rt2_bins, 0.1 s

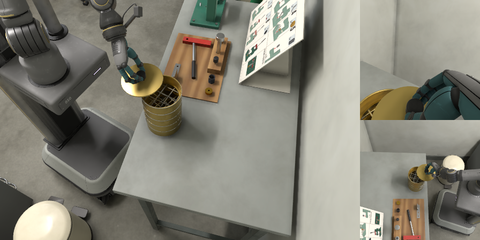R 444 71 243, 51 19 -84, 34 -94 0, 20, tips 12 21 104, 17 54 106, 3 55 105. Base. Camera 836 -308 882, -29 42 -86, 84 54 -2

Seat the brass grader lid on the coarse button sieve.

0 135 130 127 132 131 128 236 128 128 128 128 128 128 128 128 128 128 128 128
